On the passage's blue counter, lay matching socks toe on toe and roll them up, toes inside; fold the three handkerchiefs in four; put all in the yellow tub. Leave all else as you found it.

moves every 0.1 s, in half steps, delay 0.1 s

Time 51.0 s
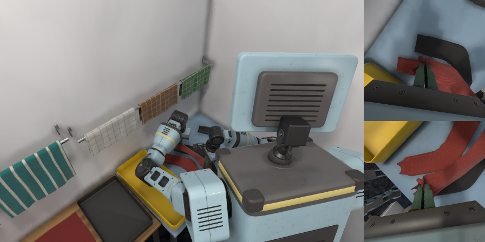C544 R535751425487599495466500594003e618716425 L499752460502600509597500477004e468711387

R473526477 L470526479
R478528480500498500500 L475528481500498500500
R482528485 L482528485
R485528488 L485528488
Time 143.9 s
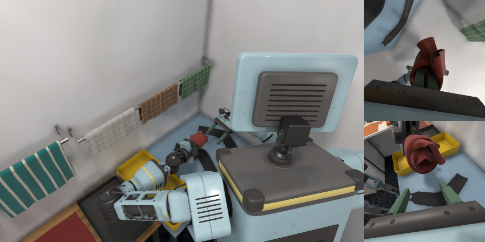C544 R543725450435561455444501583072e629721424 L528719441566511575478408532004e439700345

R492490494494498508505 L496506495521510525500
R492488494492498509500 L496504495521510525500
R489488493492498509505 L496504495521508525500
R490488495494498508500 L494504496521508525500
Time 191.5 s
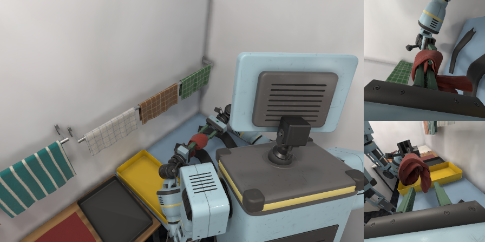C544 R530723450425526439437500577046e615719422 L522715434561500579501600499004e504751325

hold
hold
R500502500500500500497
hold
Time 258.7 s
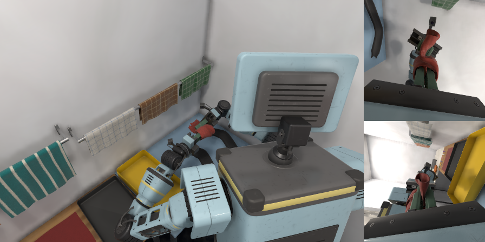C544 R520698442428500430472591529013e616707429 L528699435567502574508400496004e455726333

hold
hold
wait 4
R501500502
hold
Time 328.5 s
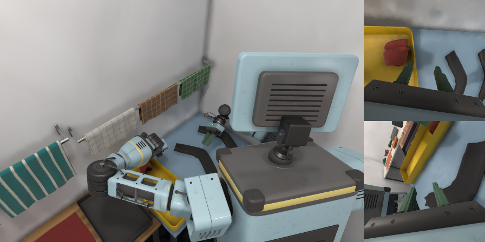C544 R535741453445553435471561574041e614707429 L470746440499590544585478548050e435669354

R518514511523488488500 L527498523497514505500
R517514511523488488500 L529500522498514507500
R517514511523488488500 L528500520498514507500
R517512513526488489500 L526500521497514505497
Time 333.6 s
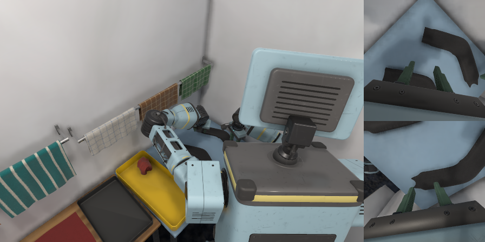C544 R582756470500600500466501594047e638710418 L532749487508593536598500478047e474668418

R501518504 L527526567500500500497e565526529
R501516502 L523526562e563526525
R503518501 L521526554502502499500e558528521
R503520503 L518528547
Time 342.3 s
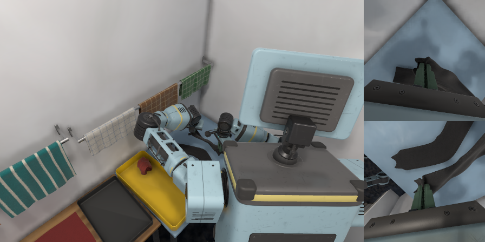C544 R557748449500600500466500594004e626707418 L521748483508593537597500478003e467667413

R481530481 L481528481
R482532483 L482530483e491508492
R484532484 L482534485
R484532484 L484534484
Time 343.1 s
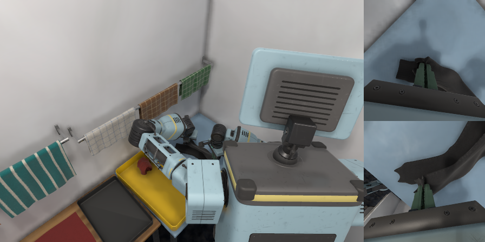C544 R550761442500600500466501594004e621713413 L513761476508593536597500478003e461672409

R487524486 L487524487
R487524487 L487524487
R488522489 L487522487
R487520487 L487520487
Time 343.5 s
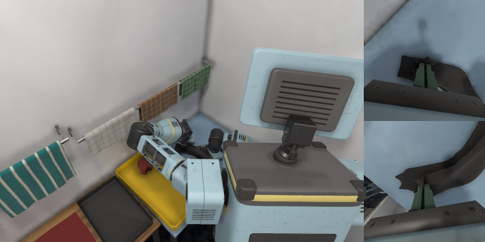C544 R547766439500600500466501594004e618715411 L510766474508593536597500477003e460675407

R487520487 L487522487
R490520491 L490520491e497504497
R494512496 L494512496
hold
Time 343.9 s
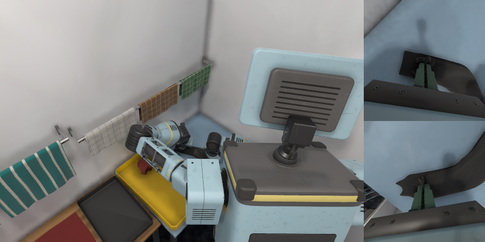C544 R544771437501600499466501594004e616717409 L508770471508593536597500477003e458677405

hold
hold
R500504500 L500504500
R500506500 L500506500
R500508500 L500508500
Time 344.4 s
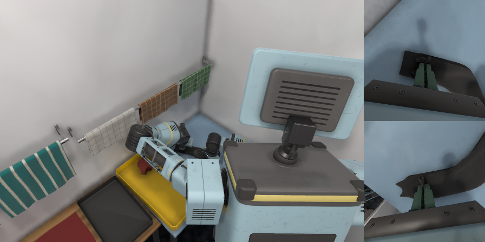C544 R544771437500600500466501594004e616717409 L508771471508593536597500477003e458677405

R500508500 L500508500
R499508498 L502508499
R499508498500500500510 L500508500500500500510
R501506497501500502506 L496506501500500500506
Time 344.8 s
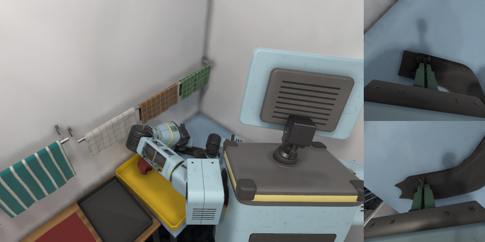C544 R544772437500600500466501594004e615717408 L508772471508593537597500477003e459678406

R503502495500500500510 L494502502500500500505
R503502495500500500500 L494500502
R503502495500500500510 L494502502500500500510
R504502494 L494502502
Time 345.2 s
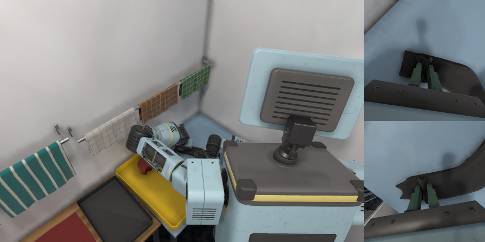C544 R544773436500600500466500594021e616718408 L507772472508593537597500477021e459678405

R504502494500500500506 L494500502500500500506
R502502493e505498503 L492500503
R503502495500500500506 L492500503500500500506
R503500495 L492502501
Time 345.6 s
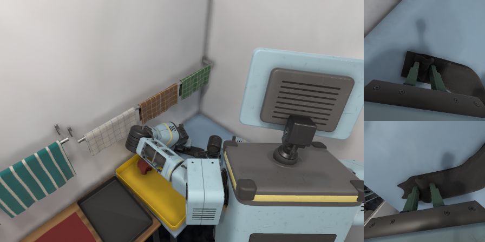C544 R545773434500600500466500594033e617719408 L506772472509593537597500477033e458678405

R503502495500500500506 L494502500500500500506
R502502493 L494500502
R502500493499500498506 L494500502500500500506
R502502493 L492500503
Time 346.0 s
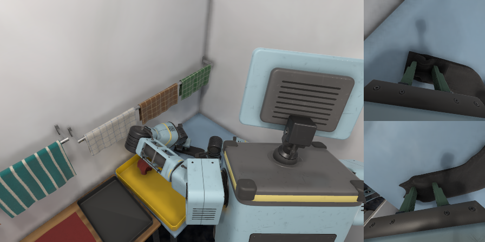C544 R545773433500600500466500594044e618719408 L504772472509593537597500477044e458678405

R503502495500500500500 L492500503
hold
hold
hold
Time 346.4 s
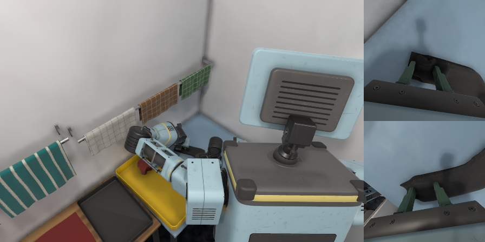C544 R546773432500600500466500594045e619720408 L503773472509593537597500477045e457678404

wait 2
L500492500
R500504500 L499484498
L501478496
R502506499500500500496 L501478496
L501476496
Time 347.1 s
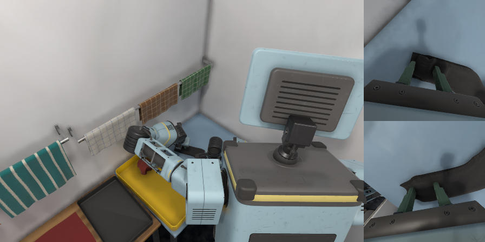C544 R546773432500600500466500594045e619720408 L503770472509593537597500477045e456676403

R500504500500500500496 L500474494
R499504503 L501474491e494480496
R499504504499500498496 L501472491e494480494
R498504507 L502470489
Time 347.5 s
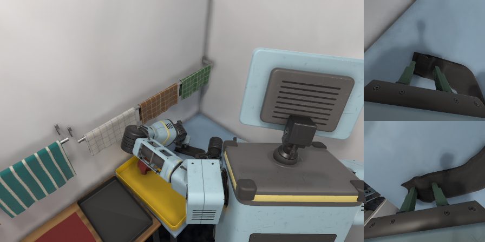C544 R546773433500600501466499594037e619720408 L503764470508593537597500477045e454673402

R498504507500500500496 L506470485498500501503
R499504509 L506470481
R499504509500500500496 L507468478500500500500
R497504510 L509466476
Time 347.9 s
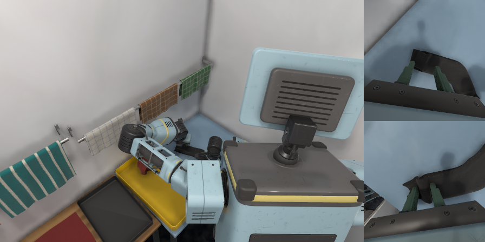C544 R545773433500600500466500594030e618719408 L504759468508593536597500477048e452670399

R497504510500500500496 L510466473
R497504510 L512464473
R497504510500500500496 L513464470
R497504510 L512462468500500500503
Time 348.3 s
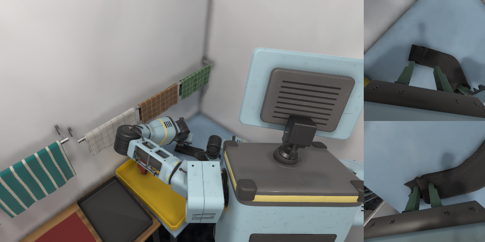C544 R545773435500600500466500594022e617718408 L507750462508593537597500477048e449668395

R498504507500500500496 L510464467
L506478479
R501504502500500500496 L504494492
hold
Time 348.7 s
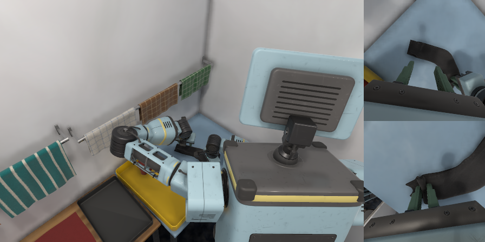C544 R544773436500600500466500594014e616717408 L509743455508593537597500477051e447666391

R501504502500500500497 L501500502
hold
R499506503500500500497
hold
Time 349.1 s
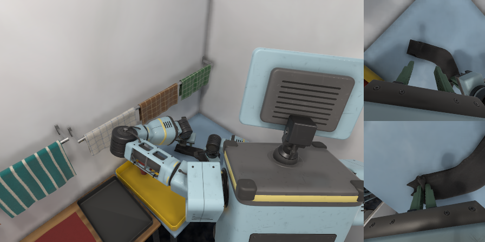C544 R544773436500600500466500594007e616717408 L509743455508593537597500477051e447666392

R501504502
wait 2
R501504502500500500505
Le496518495
Le492534490
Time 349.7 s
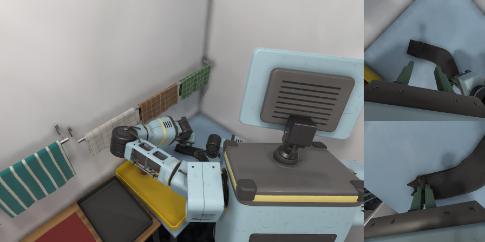C544 R544773437500600500466500594006e616717408 L509743455508593537597500477051e447666392

L500502500e495540491
Le495536491
Le497536491
Le496536489
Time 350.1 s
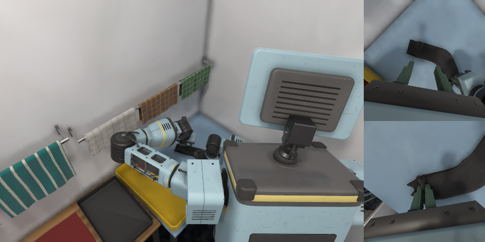C544 R544773437500600500466500594006e616718408 L509743455508593536597500478051e446673390

Le499536490
Le499536492
L501500502e501536491
Le501536491
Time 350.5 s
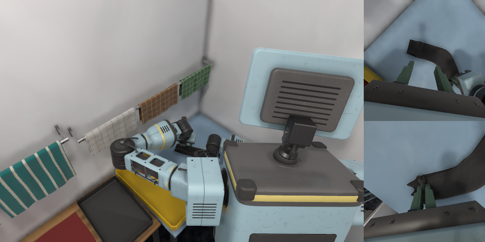C544 R544773437500600500466500594006e616718408 L509743455508593536597500478051e445681388

Le503536490
Le504538492
Le506536492
L502502499e508540491
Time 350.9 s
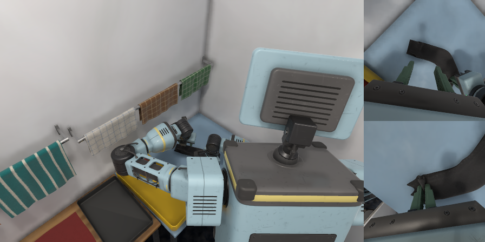C544 R544773437500600500466500594006e616717408 L509743456508593537597500478051e446688386

Le509540490
Le509542490
Le512542492
Le514546491
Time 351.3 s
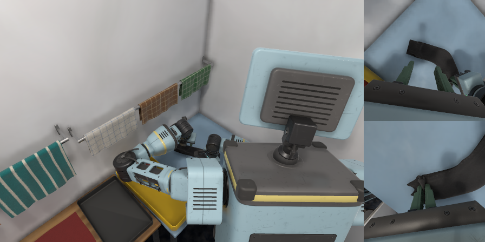C544 R544773437500600500466500594006e616717408 L509743455508593536597500478051e448697384

Le518546490
Le516540492
hold
hold
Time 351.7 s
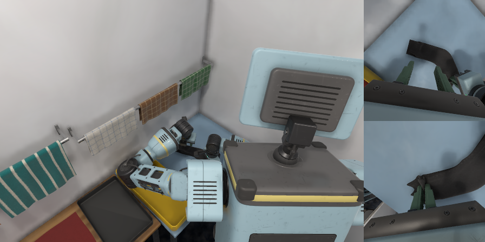C544 R544773437500600500466500594006e616717408 L509743455508593536597500478051e451706382

hold
hold
L491492492499490492500
L484484484499478484500
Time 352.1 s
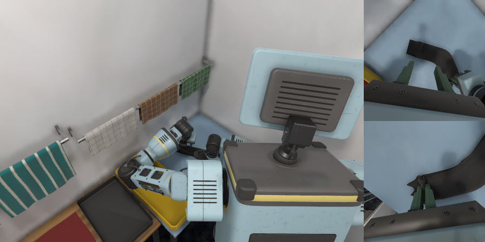C544 R544773437500600500466500594006e616718409 L509743455508593536597501478051e451707382

L482482479497472480500
L482482479495470480500
L482482479496470482500
R501502502 L483484480496472482500
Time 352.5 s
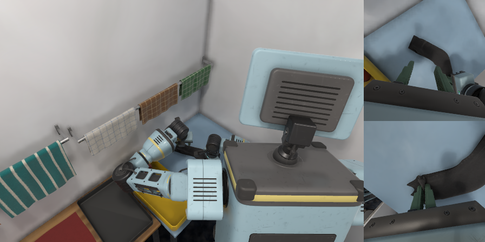C544 R544773437500600500466500594006e616718409 L505739451513592537599487496051e447704376

R500486506 L485484480495472480500
R500466513502496499500 L485484482494472481500
R499454517 L486484484494472483500
R499452517500496500500 L488486483494472483500
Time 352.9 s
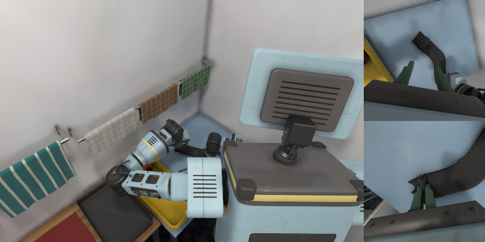C544 R544770438500600500465500594006e616716410 L502736447518591537595474518051e443699370

R498454513498496501500 L490488484494474481500
R498456513500496500500e497472516 L493488485494474481500
R500456513499496498500 L494488487494472481500
R502456512499496498500 L496488489494472481500
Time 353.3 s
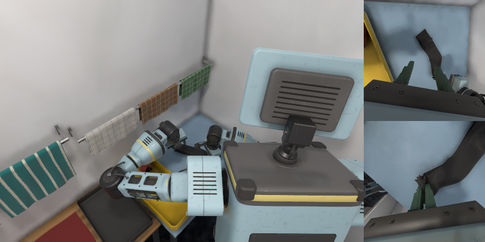C544 R544761441500600500463500593006e616711413 L500733444522590537587464535051e439694364

R501458510500496500500 L499490492492474482500
R499458511500496500500e504472518 L502490493492474482500
R501460508500496500500e505462521 L503492495492472482500
R502462506500496500500e508458523 L505492496492472482500
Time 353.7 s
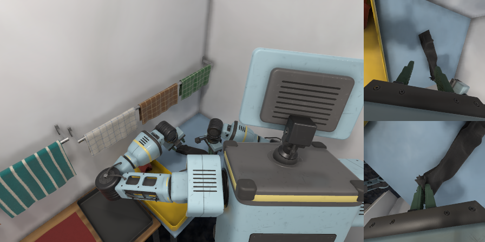C544 R544750443500600500460500591006e615706416 L500730442527588538570455556051e437691361

R501460504500496500500e506460519 L505492496492474482500
R501464504500496500500e503470514 L507494496489474480500
R499462503503494503500 L507492496489474480500
R499464503506492506500 L507492496489474480500
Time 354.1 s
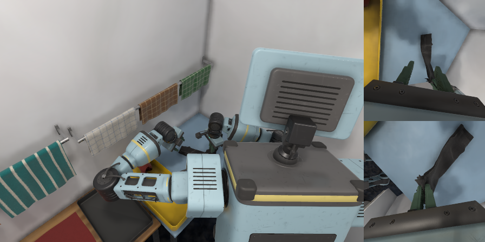C544 R544742444500600501457500590006e616698420 L501729441532587538550450571051e437689359

R499464503508490506500 L507494496490474482500
R499464503508492506500 L508494493490474482500
R498464501508492506500 L508492493489474480500
R500464500511492507500 L508494493487476481500
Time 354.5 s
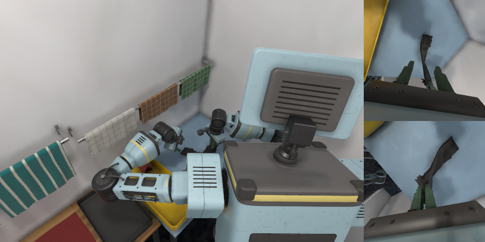C544 R544734445496600506452493587006e619695421 L502727440537585538528451583051e436687357

R501464502511492507500 L509494495487476481500
R501466502508492506500 L511494494487474481500
R500466500508490506500 L511492494487474481500e497496492
R500466500511490507500 L511494494487476481500
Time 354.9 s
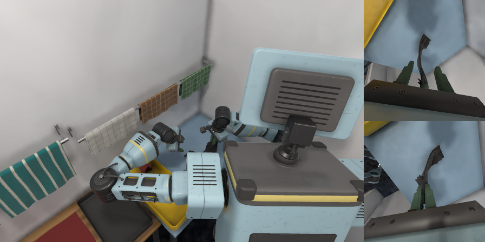C544 R544727445491599512448485584006e622693423 L504726439541583538508456589051e435684356

R500468500511492507500e516484509 L513496494487476481500
R499468498508492506500 L513494494485476482500
R501468497508492506500 L513494494485476482500
R502468499509492508500 L515496493485476482500
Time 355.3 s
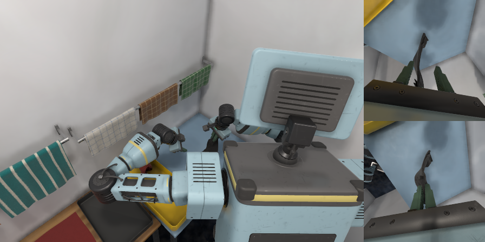C544 R544719445485597519443475578006e625690425 L507724437546580538482467593051e435684355

R504470499509492508500 L515496493485476482500
R503470497508492506500 L515496493485476482500
R503470495510492505500 L515498493483478482500
R503472495510492505500 L515498495483478480500
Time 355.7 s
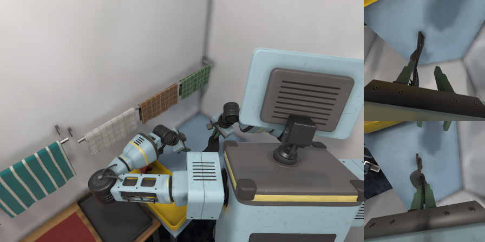C544 R545712444479595525440468573006e628689426 L510723436550578538462481590051e435683354

R503484497506494504500 L517498494483478480500
L517498494483478482500
hold
L504500499497496497500
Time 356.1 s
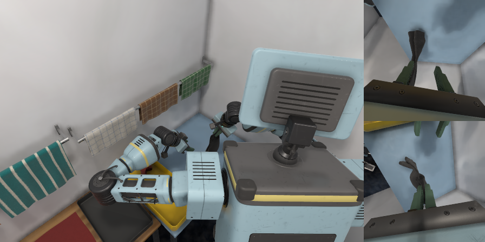C544 R545708444475593528438462569006e630688426 L513723434555575537446498584051e435685354

hold
hold
hold
hold
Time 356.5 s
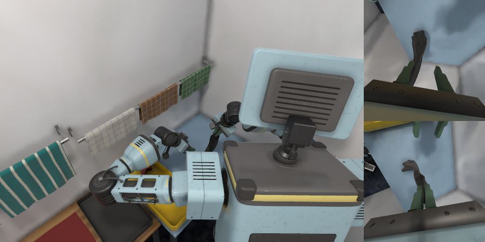C544 R545708444475593528438463569006e630688426 L514723434555575537444500583051e435685354

hold
hold
hold
hold
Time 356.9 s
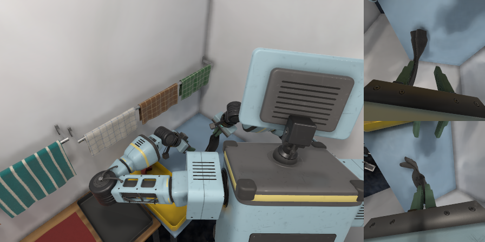C544 R545708444475593528438463569006e630688426 L514723434555575537444500583051e435685354

hold
hold
hold
hold
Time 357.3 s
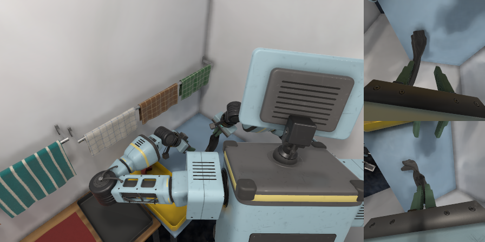C544 R545709444475593528438463569006e630688426 L514723434555575537444500583051e435685354

hold
hold
hold
hold
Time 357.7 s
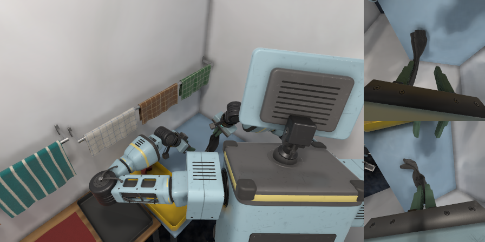C544 R545708444475593528438463569006e630688426 L514723434555575537444500583051e435685354

hold
B500500503
B500500514
B500500532
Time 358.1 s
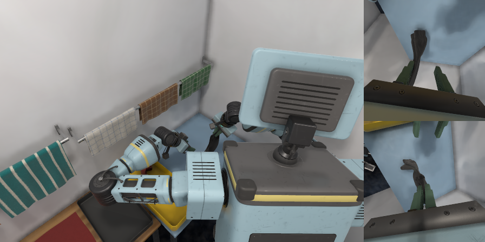C544 R545709444475593528438463569006e629688426 L514723434555575537444500583051e435685353

B500500548
B500500556
B500500554
B500500544
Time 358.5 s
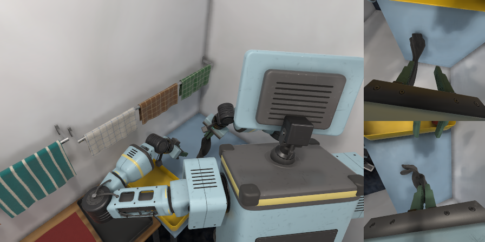C544 R532708438472593524430463561006e618688432 L502723425550575544434500575051e434685335

L501500502 B500500526
hold
hold
hold
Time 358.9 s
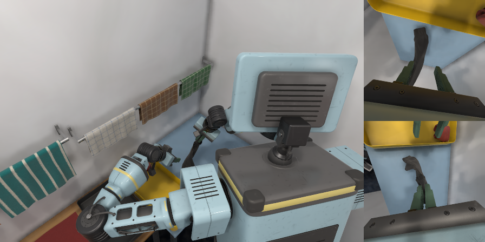C544 R523708434470593522425463554006e609688435 L494723418546575548428500569051e435686322

hold
hold
hold
hold
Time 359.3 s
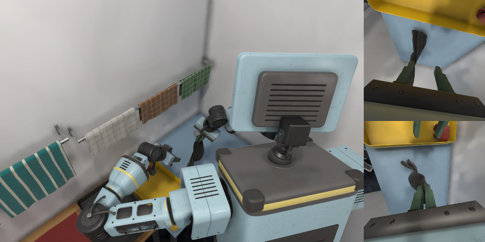C544 R523708434470593522425463554006e609688435 L495723418546575548428500569051e435686323

hold
hold
hold
L511496502510498492500
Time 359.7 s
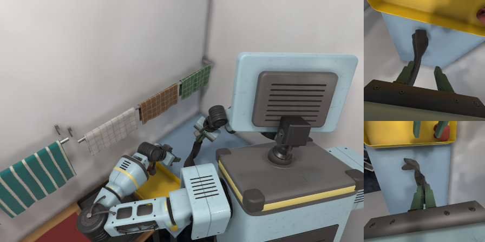C544 R523709434470593522425463554006e609688435 L495723418546575548428500569051e435686323

L523490505520496483500
L528486503525494479500
L527484506526494478500
L525486506526494478500
